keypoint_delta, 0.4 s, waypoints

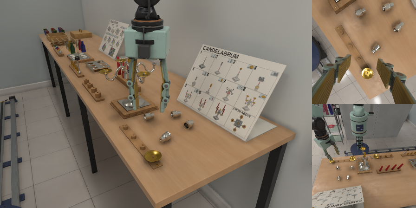R -29 337 674, -1 100 2, 98 2 -18, 77. Base. Camera 507, -1 45 89, 100 2 0

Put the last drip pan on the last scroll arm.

R509592411508501500496498487 B500500500
